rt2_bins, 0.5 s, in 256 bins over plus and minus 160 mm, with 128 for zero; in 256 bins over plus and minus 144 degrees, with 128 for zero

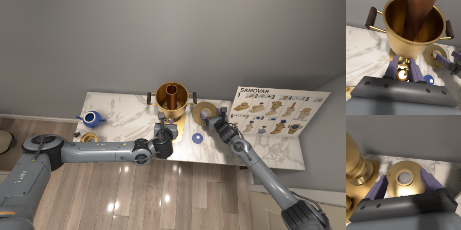R 565 -175 83, 73 27 -62, 35 -94 0, 88. L 464 49 185, 71 0 -71, 0 -100 0, 30. Base. Head 5 69. Camera 216 4 917, 36 3 -93, 8 -100 0

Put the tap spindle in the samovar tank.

0 128 128 128 128 128 128 17 132 116 118 128 128 131 255 128 128 128 128 128
